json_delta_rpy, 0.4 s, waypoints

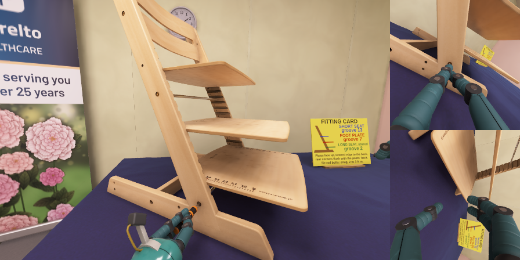R 491 -389 240, 83 25 -49, 47 15 87, 46, tips 0 -32 145, 12 31 147, -12 31 146. L 526 16 108, 90 -44 -5, -37 -82 44, 0, tips 0 -8 147, 12 -12 157, -12 -34 158. Base. Head 0 9. Camera 199 1 361, 99 0 -15, 0 -100 0

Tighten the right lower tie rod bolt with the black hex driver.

{"right": {"position": {"x": 1.1, "y": -1.5, "z": -1.5}, "rotation": {"roll": 0.3, "pitch": -0.3, "yaw": -0.1}, "thumb": {"thumb_x": 0.0, "thumb_y": -0.1, "thumb_z": 0.0}, "index": {"index_x": 0.0, "index_y": 0.8, "index_z": -0.3}, "middle": {"middle_x": 0.0, "middle_y": 0.2, "middle_z": 0.3}}, "left": {"position": {"x": 6.0, "y": -6.0, "z": -4.0}, "rotation": {"roll": 6.8, "pitch": -3.7, "yaw": -1.1}, "thumb": {"thumb_x": 0.0, "thumb_y": -31.0, "thumb_z": -24.5}, "index": {"index_x": 0.0, "index_y": 1.1, "index_z": 0.0}, "middle": {"middle_x": 0.0, "middle_y": 61.4, "middle_z": -19.2}}, "base": {"forward": 0.0, "left": 0.2, "turn_left": 0.0}}
